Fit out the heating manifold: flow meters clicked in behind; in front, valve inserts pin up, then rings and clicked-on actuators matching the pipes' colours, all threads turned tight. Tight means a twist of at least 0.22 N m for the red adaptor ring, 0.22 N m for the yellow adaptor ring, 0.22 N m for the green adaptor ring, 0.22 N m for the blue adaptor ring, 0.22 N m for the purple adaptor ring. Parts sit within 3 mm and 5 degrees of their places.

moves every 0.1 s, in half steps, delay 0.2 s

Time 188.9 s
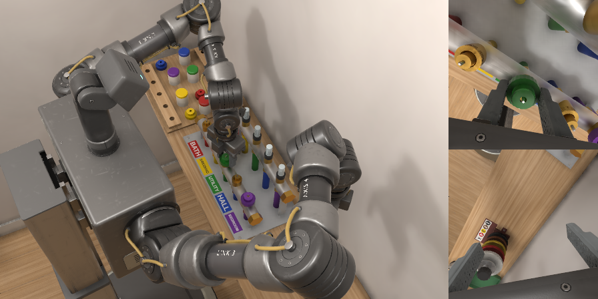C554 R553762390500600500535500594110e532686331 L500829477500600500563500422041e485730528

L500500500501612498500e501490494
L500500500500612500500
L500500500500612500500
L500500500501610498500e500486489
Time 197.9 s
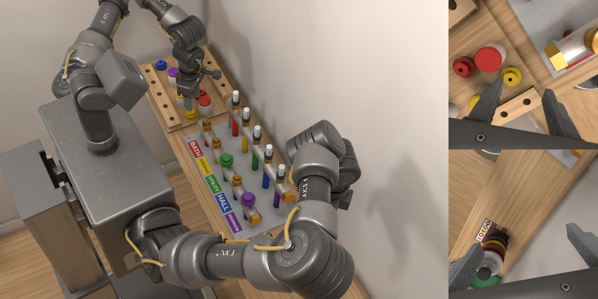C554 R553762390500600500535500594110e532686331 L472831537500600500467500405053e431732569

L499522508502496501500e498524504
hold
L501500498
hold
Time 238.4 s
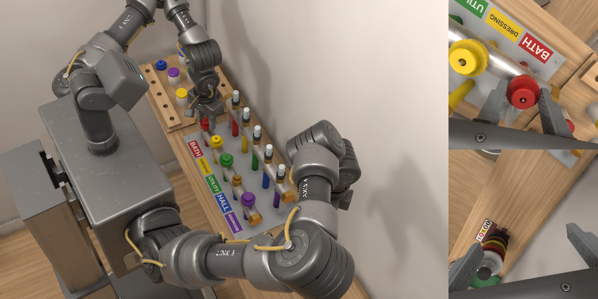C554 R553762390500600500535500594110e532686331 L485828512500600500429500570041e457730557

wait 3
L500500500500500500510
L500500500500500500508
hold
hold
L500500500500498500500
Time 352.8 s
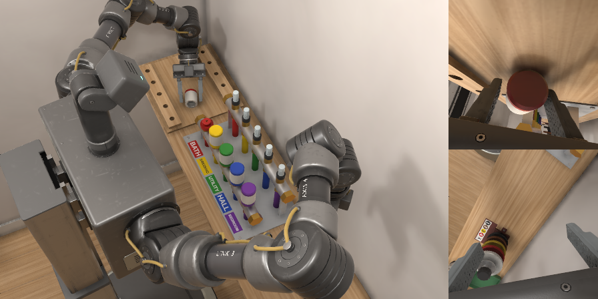C554 R553762390500600500535500594110e532686331 L470850554504570429600500506053e426760571

hold
hold
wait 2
L500486500511506500500
L502476501524512500500e485460504
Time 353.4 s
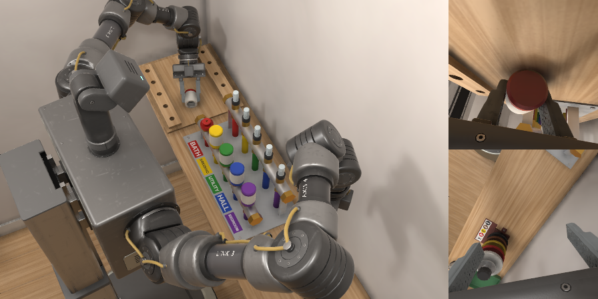C554 R553762390500600500535500594110e532686331 L470850554504570429600500506041e425760571

L502478501542520499500e482446505
L502486501554526496500
L505490504562530493500
L506492507563532491500
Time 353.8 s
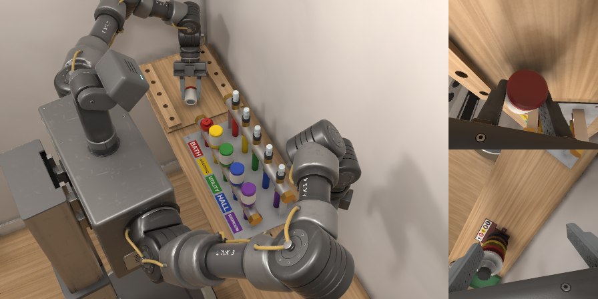C554 R553762391500600500535500594110e532686331 L470847555499581441600500498041e423753572

L508494508562532488500
L509496509562532484500
L511498509562532479500e504502500
L512498508559530476500
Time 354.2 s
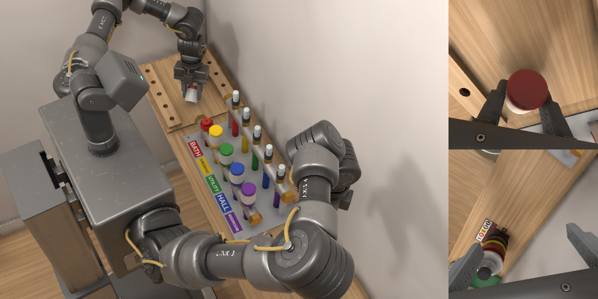C554 R553762390500600500535500594110e532686331 L472846556497599490596500472041e422746572

L513498506559530471500
L515498505558532469500
L518500504554532467500
L518502499549530465500e498566499
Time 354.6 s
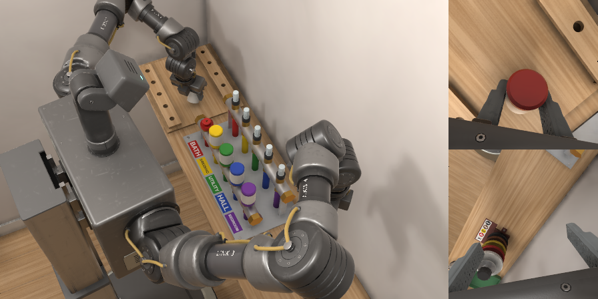C554 R553762390500600500535500594110e532686331 L474845557517594531587500451041e424747572

L514510498535524470500
L508518497522516479500
L503512503514506489500
L500502504507502494500
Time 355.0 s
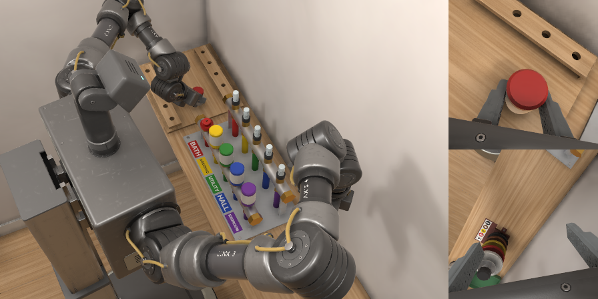C554 R553762390500600500535500594110e532686331 L477847557543575550576500435041e424758572

hold
hold
L501500498
L500506500
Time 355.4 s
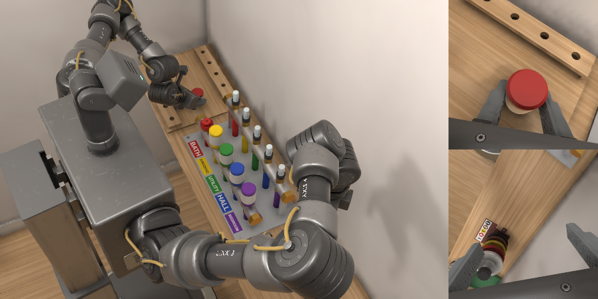C554 R553762390500600500535500594110e532686331 L478848557547571553575500433041e415763573

L499508502
L500508500
L501506498
hold
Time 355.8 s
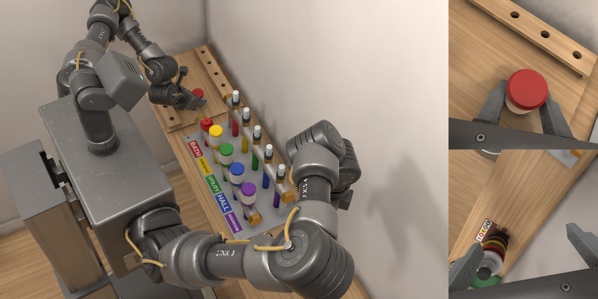C554 R553762390500600500535500594110e532686331 L478849557547571553575500434041e414764573

hold
hold
L500502500500500500515
hold
hold
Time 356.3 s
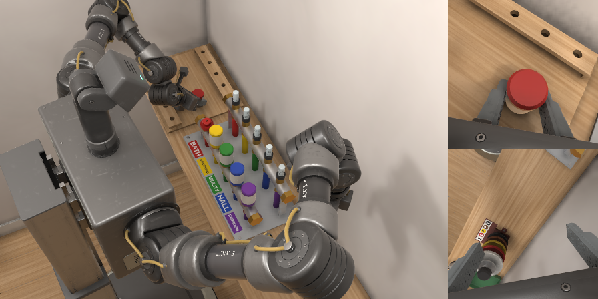C554 R553762390500600500535500594110e532686331 L478850557547571553575500433041e413765573

hold
hold
hold
L502498496490502507500e521488498
L499496497482500516500
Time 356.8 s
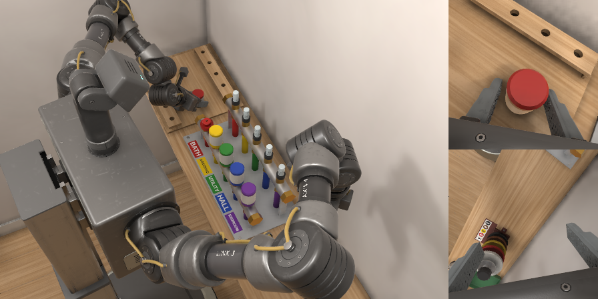C554 R553762390500600500535500594110e532686331 L478850557547571553575500433056e413765573

L498494499478498521500
L497496501475498526500
L496494498466500531500
L496492498460500535500
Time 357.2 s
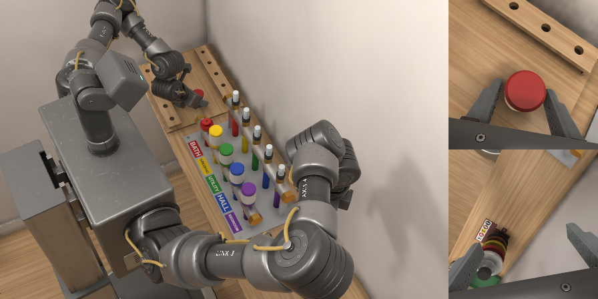C554 R553762390500600500535500594110e532686331 L478849556542578546574500433056e418760573

L495490498459500539500
L497490497460500537500
L498490495460500537500
L496492494470500528500
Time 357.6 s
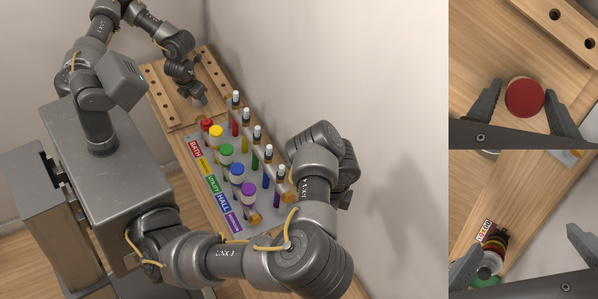C554 R553762390500600500535500594110e532686331 L477848556519596521574500433056e419753573

L498494495485500515500
hold
hold
hold
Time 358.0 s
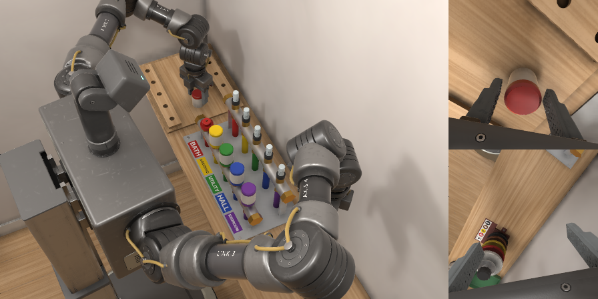C554 R553762390500600500535500594110e532686331 L476846555500600500575500433056e425750572

hold
hold
L499500502
hold
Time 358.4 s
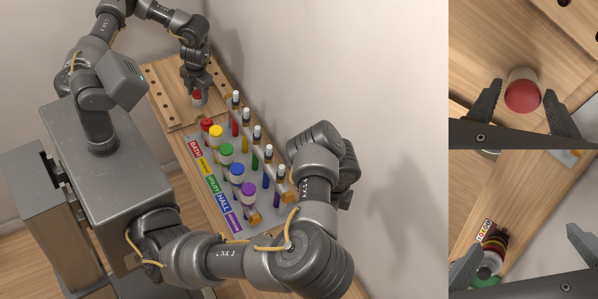C554 R553762390500600500535500594110e532686331 L476846555500600500575500433056e425750572

hold
hold
L500500500500500500475
hold
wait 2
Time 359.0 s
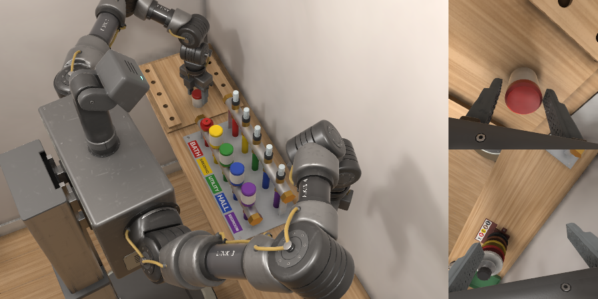C554 R553762390500600500535500594110e532686331 L476846556500600500575500433056e425750572

hold
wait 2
L500484500
L501466498
L501444492
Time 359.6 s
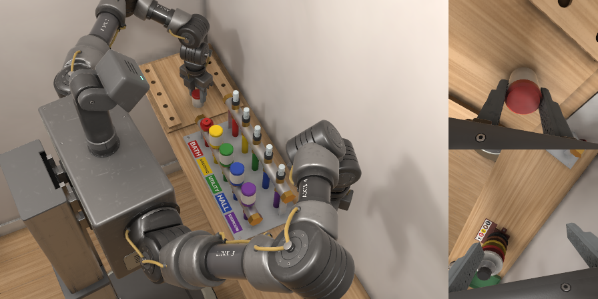C554 R553762390500600500535500594110e532686331 L476846556500600500575500433041e425750572

L503428479498500499500e494456499
L508414453498498499500e510432493
L514410423500496500500e537414481
L520422397e561420472
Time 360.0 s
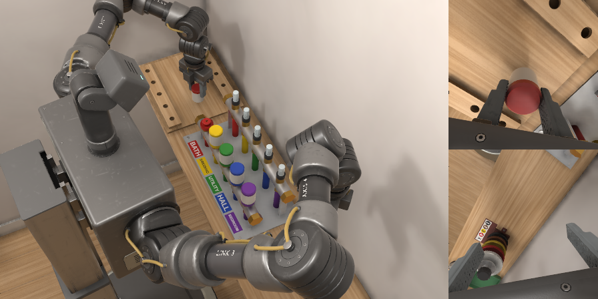C554 R553762391500600500535500594110e532686331 L477836554500600500575500433041e423744572

L522434383499496502500e572434466
L523444379e581434455
L523450383497496501500e583432447
L518464401e573452449
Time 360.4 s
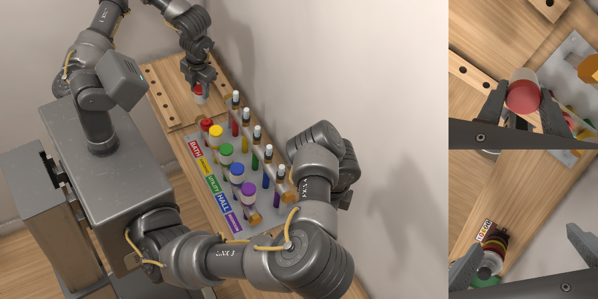C554 R553762390500600500535500594110e532686331 L480819535501600501576500435041e434728567

L513480422e557474460
L508502453
L504518480
L502518496500498500500
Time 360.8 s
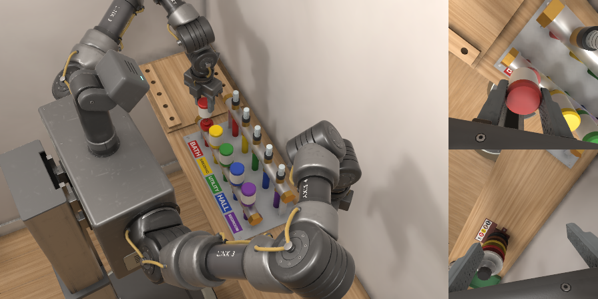C554 R553762390500600500535500594110e532686331 L484811514500600500578500437041e449718558

hold
L499500497500500500500
hold
hold
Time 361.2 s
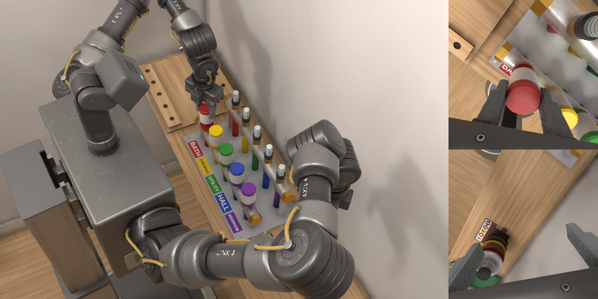C554 R553762391500600500535500594110e532686331 L485814512500600500578500438041e452719556

hold
L499502502
L500506500
L500510500
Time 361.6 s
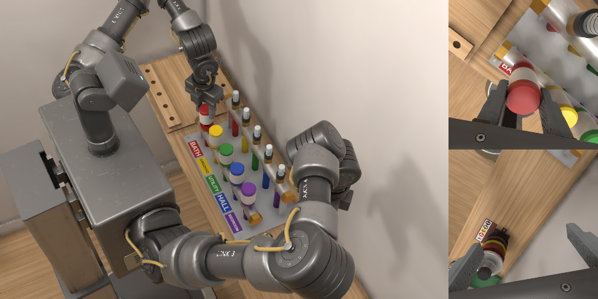C554 R553762390500600500535500594110e532686331 L485814511500600500578500437041e452719556

L500514500
L500516500
L500516500
L500516500
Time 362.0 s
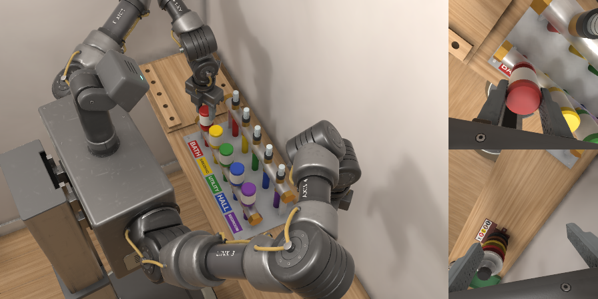C554 R553762390500600500535500594110e532686331 L485816511500600500578500437041e453721557

L500516500
L500516500
L500520500
L500524500
